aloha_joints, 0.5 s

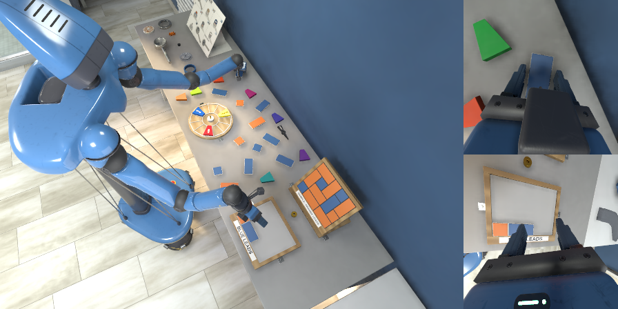R joints 17 34 105 0 -109 120, 634 -388 1008, 47 -15 -87, 57 -70 43, 59. L joints 35 48 44 -24 -67 47, 607 690 842, 11 55 -83, 98 -22 -1, 59. Torso joints 607. Base. Camera 532 -764 2178, 0 51 -86, 100 -3 -2
[0.613, 0.837, 0.762, -0.426, -1.176, 0.818, 0.63, 0.302, 0.586, 1.829, 0.001, -1.897, 2.092, 0.63, 0.607, 0.000, 0.000, 0.000]

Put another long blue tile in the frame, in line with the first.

[0.612, 0.838, 0.759, -0.426, -1.175, 0.819, 0.38, 0.302, 0.586, 1.829, 0.001, -1.897, 2.092, 0.63, 0.607, 0.000, 0.000, 0.000]
